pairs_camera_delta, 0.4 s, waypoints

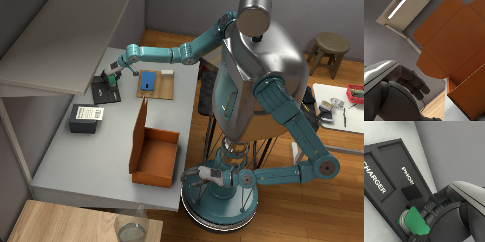R -365 -216 1847, -18 41 89, -95 15 -26, 28, tips 15 24 124, 21 68 125, 5 68 125. L 28 233 1373, -74 44 51, 67 53 51, 45, tips 15 -17 124, 21 -77 125, 4 -76 125. Base. Camera 2054, 10 -68 -73

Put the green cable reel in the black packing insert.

R: position x=+1 y=+0 z=+0 grip=+2 thumb thumb_x=+0 thumb_y=-1 thumb_z=+0 index index_x=+0 index_y=+1 index_z=+0 middle middle_x=+0 middle_y=+1 middle_z=+0 | L: position x=+0 y=+0 z=+0 grip=+1 thumb thumb_x=+0 thumb_y=+0 thumb_z=+0 index index_x=+0 index_y=+0 index_z=+0 middle middle_x=+0 middle_y=+0 middle_z=-1 | base forward=+0 left=+0 turn_left=+0.0
